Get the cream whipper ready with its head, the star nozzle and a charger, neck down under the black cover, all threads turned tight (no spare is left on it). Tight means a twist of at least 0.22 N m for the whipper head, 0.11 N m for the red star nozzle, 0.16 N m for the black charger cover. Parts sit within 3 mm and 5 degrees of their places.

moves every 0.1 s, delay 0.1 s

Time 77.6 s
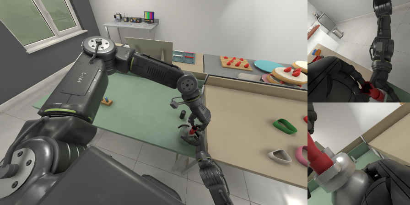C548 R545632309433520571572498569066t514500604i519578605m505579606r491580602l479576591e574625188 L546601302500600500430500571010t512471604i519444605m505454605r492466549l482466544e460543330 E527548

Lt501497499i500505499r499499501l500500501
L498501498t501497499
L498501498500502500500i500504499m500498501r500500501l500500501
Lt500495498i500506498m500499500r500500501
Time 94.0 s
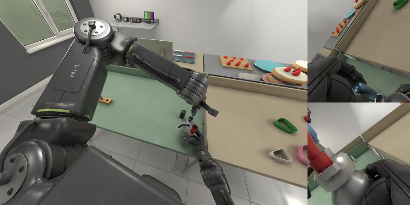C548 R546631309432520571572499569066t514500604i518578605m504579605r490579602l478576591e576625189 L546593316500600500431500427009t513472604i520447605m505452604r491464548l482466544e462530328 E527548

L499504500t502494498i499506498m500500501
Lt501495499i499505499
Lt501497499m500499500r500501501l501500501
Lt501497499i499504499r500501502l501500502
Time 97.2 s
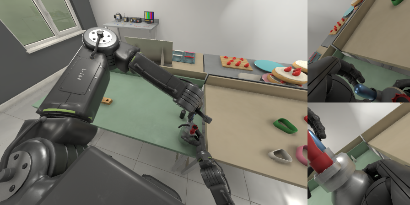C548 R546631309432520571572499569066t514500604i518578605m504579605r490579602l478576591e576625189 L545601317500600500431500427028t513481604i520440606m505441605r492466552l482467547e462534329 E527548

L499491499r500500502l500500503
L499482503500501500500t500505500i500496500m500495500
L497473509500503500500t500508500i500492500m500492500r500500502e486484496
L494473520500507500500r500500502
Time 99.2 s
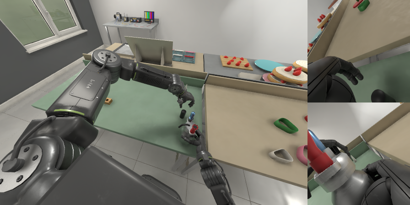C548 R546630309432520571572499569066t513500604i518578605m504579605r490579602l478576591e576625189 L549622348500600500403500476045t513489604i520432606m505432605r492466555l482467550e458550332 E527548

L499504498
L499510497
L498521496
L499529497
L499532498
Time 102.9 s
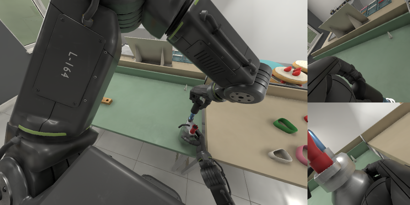C548 R546631309432520571572500569066t513500604i518578605m504579605r490579602l479576591e576625189 L546582316500600500534500406026t513481604i520443606m505442605r491464547l481465543e488501301 E527548

Lt500495499i500503499r500501502
Lr500501502l500501502
L499500500
L499501500t501493499i499504499
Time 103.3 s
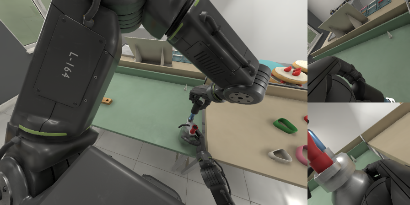C548 R546631309432520571572500569066t513500604i518578605m504579605r490579602l479576591e575625189 L546582316500600500534500406027t512482604i520443605m505442606r492465550l482466545e488502301 E527548

L499502500
L499505500t501492499m500503499r500500499l501499499
L499507501
L499513501e504509508
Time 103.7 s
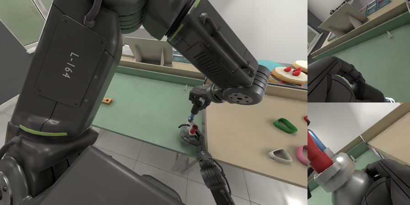C548 R546631309432520571572500569066t513500604i518578605m504579605r490579602l479576591e575625189 L546583316500600500534500406026t513481605i520443605m505442606r492465550l482466545e488502301 E527548

L499519500e505515513
L499526499t500494499m500502499e507519514
L499528500t500495499e508521514
Rr501492501l499498501 L499524500i500503500r500500501l500501501e507519512
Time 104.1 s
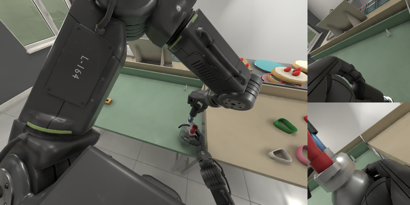C548 R546631309432520571572500569066t513500604i518578605m504579605r490579602l479576591e576625189 L546590316500600500533500406027t512481605i520443605m505442605r492465549l482465545e491508306 E527548

L499518500e504516511
L499512500t501493499
L499508500t501494499i499504499
Lt501495499
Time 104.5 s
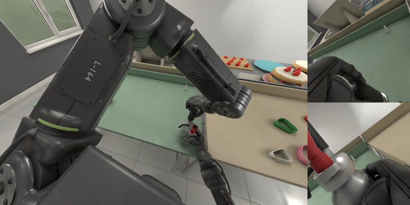C548 R546631309432520571572500569066t513500604i518578605m504579605r490579603l478576591e576625189 L546596316500600500534500406026t512481604i520443606m505442605r492465550l482466546e492512308 E527548

L500504500
L501503500500506500500t502492498m500503499
L501502500500516500500t502487497i500505499m500505499r500499498l500499499e494494499
Rr500493500 L501501500499534500500t502485497i499507499m500506499l500499498
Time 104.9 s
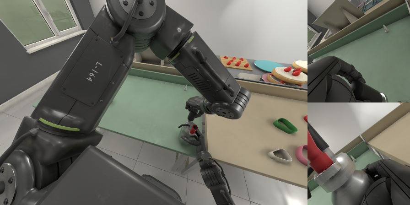C548 R546631309432520571572500569066t513500604i518578605m504579605r490579603l478576591e576625189 L546596317500600501530501405026t512481604i520443605m505442605r492465550l482466546e491512309 E527548

L500501500499551500500t502483496i499509498m500508498
L499500499499562500500t501487497i499508498m500507498r500499498l500499498e449509531
L498500499500566499500t501489498i499507498m500506499e441520537
L498499499500567499500t501492499i499505499m500504499
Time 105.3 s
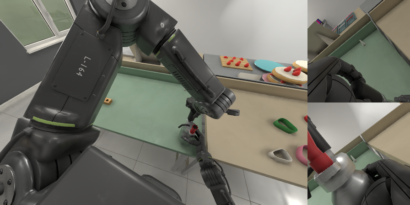C548 R546631309432520571572500569066t513500604i518578605m504579605r490579602l478576591e576625189 L546597316499600499472499404025t513480604i520443606m505442605r492464548l482465543e477513316 E527548

L499499499500567499500t500494499i499504499m500503499
L499499499500565499500t500495499i500503499m500502499r500501501l501501501e454509513
L498500498499563500500t499497499i500503499m500502499r500501502l501501502
L499499499500558499500t500498499r500501503l501501503e477506505
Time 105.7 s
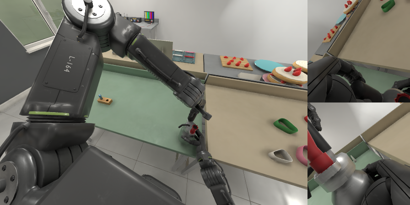C548 R546631309432520571572500569066t513500604i518578605m504579605r490580602l478576591e576625189 L546597316499600500412499452026t513481604i520443606m505441605r492464548l482465543e461517321 E527548

L501498499500553498500t500497499r500501503l500501503e477532516
L502498501500549498500t500493499i499505499m500505499e477561526
L500499501499553499500t500487497i499507498m500507498r499500500l500500499
L498499501499559500500t501482496i499508498m500507498r500499498
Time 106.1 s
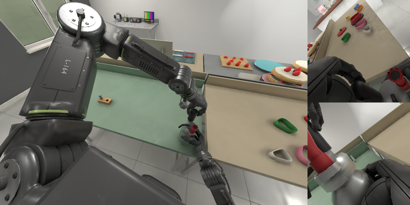C548 R546631309432520571572500569066t513500604i518578605m504579605r490580602l478577591e576625189 L547597316499600501401499513026t513482604i520444605m505443605r492465551l482467546e454532328 E527548

L499499500499560499500t499484496i499507498m500505498
L500499499499554499500t499487497r500499498l500499498
Rt498549487l501498501 L500499499499536499500t498490498i499506499m499505499r500499498
L500499499499519499500t498492498m499504499
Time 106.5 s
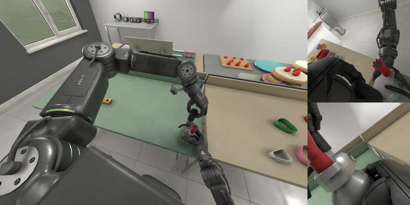C548 R546631309432520571572500569066t513500604i518578605m504579605r490580602l478577591e575625189 L546597316500600500430500572025t514480604i520443605m506442605r492464549l482466544e459548331 E527548

Lt497493498i499505499m500503499
Lt497494499i500504499m500502499
L501499500t497495499i500503499r500501501l500500501
Lr500501502
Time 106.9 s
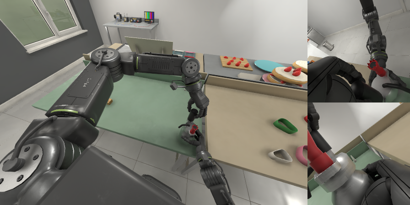C548 R546631309432520571572500569066t513500604i518578605m504579605r490580602l478577591e576625189 L546597316501600499438501578026t513482604i520443606m505442605r492464548l482465543e461549331 E527548

L501499500501499501500t498495499i500502499m500501499
L500499500501491501500t499498500i500501500m500501500r500499500
L500498500500480500500t500501500i499500500m500499500r500500499l500500499
L500499500500461500500t500501500i500499500m500499500r500500499e478479498
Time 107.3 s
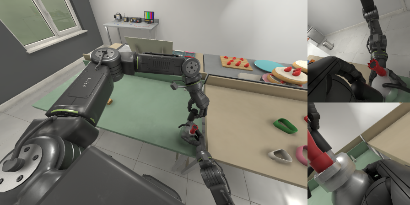C548 R546631309432520571572500569066t513500604i518578605m504579605r490580602l478576591e575625189 L546597316500600500434500575027t513482605i521443606m505442605r492464549l481465544e459547331 E527548

L500499500500445500500t500502500i500498500m500498500r500500499
L500499499500440500500t500502500i500498500m500497500e486440487
L499498498500442499500t500504500i500495500m500495500l500500501
Rt499549488 L499499497499446499500t500502500i499495500r500500501e507452484
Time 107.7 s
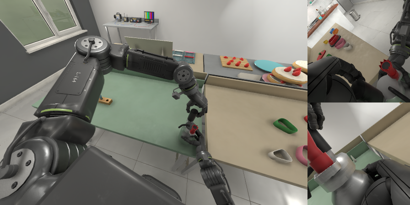C548 R546631309432520571572500569066t513500604i518578605m504579605r490580602l478577591e576625189 L547597316499600500403499523032t513484605i521440606m505439605r492464548l481465543e454530328 E527548

L499499498499443500500r500503503l501502504e510485494
L500499499500436499500r500502505l501501503
L501498501501429499500r500500504
L502498501502426498500r500500503l500500501e551489490
